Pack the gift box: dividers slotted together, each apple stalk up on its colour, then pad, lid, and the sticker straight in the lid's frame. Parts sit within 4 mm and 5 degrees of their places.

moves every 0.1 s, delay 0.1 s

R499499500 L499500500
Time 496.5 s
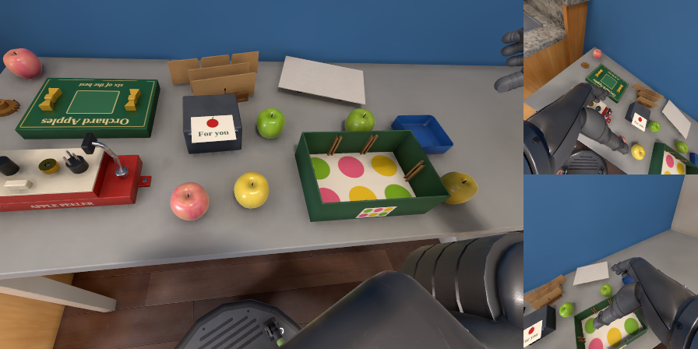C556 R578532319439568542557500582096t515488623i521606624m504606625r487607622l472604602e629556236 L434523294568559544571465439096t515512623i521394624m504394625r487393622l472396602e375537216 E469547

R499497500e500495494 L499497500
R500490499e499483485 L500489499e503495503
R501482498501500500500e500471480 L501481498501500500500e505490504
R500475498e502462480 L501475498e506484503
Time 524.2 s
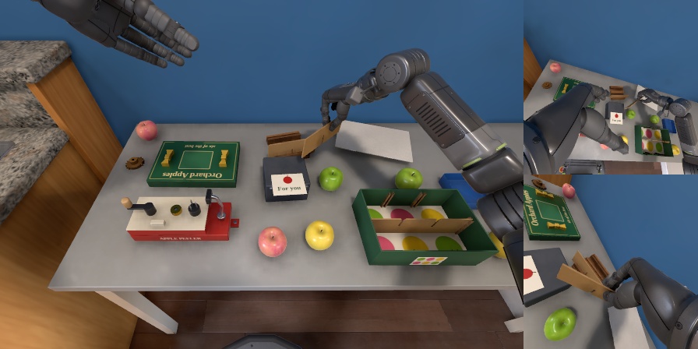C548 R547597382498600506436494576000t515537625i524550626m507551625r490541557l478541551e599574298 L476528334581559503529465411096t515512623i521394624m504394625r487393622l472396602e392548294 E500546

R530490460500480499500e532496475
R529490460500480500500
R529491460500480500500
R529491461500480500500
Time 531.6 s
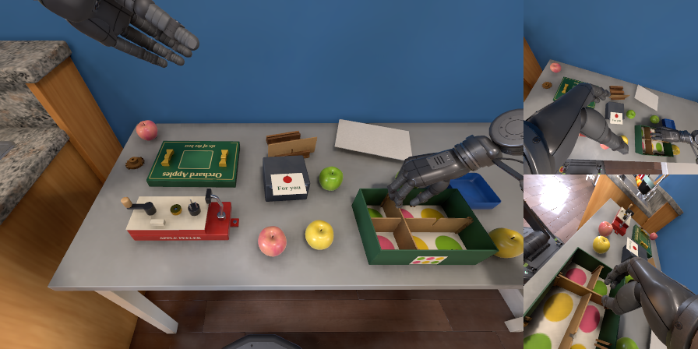C548 R584613332496600499400496506021t515529624i524564626m507564625r490541563l478540557e629575261 L476528335581559503529465411096t515512623i521394624m504394625r487393622l472396602e392548295 E500546

R498499500t500498500i500502500m500503500
R492498506502504499500t500495500i500505500m500505500l500500501e500497502
R483496514505508497500t500496500r500499501
R472494523507513494500
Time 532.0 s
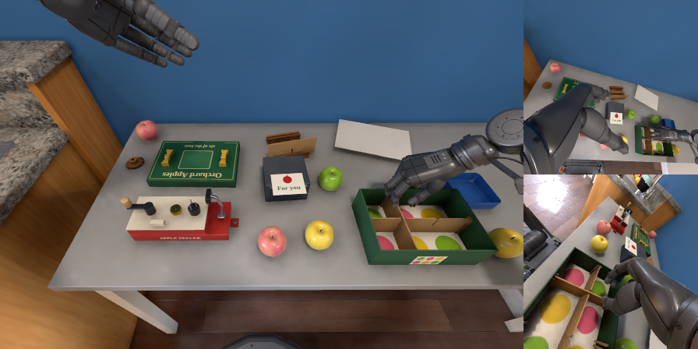C548 R582613334497600501400497509027t515526624i524568626m507568625r490541565l478540559e629574262 L476528335581559503529465411096t515512623i521394624m504394625r487393622l472396602e392548295 E500546

R463493529509518493500t500499500l501499501
R458492534510521492500
R456491536511522492500
R456491537511522491500
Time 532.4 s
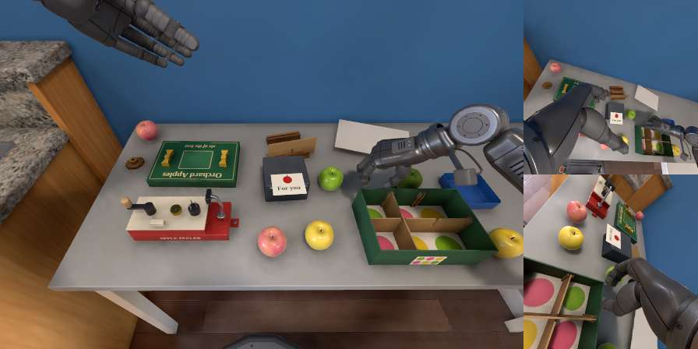C548 R568611347509599511406505533030t515524624i524570626m507569625r490540566l479539560e625576269 L476528335581559503529465411096t515512623i521394624m504394625r487393622l472396602e392548295 E500546

R455491537512522491500
R455492537512522491500
R455492537512522492500
R456492538512522492500
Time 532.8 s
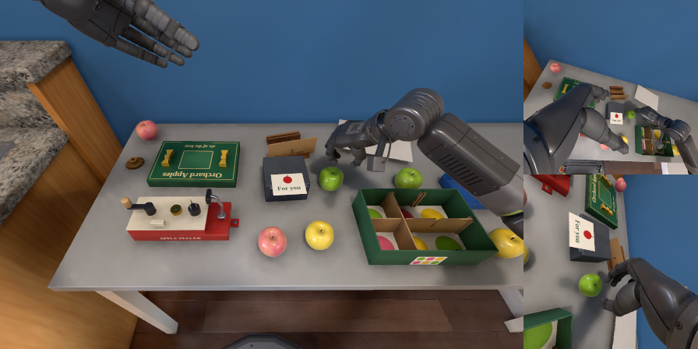C548 R551608362526594521421508561030t515524624i524570626m507569625r490540566l479539560e613580284 L476528335581559503529465411096t515512623i521394624m504394625r487393622l472396602e392548295 E500546

R456492538511522491500
R456492538511522491500
R456492538511522491500
R456494538512522491500
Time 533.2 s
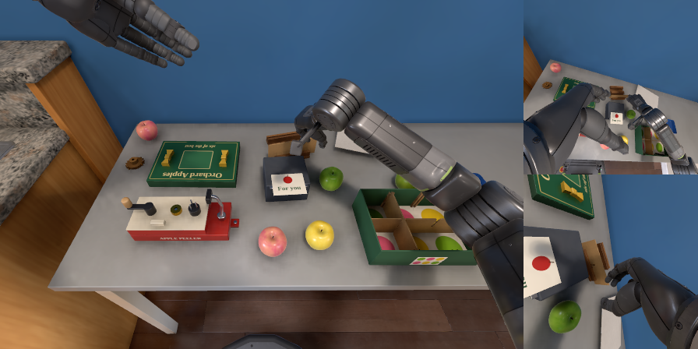C548 R534605378543587524444505583030t515524624i524570626m507569625r490540566l479539560e591581300 L476528334581559503529465411096t515512623i521394624m504394625r487393622l472396602e392548295 E500546

R458498536511521491500
R466514529509518492500
R476531521507513494500
R488538511504507496500
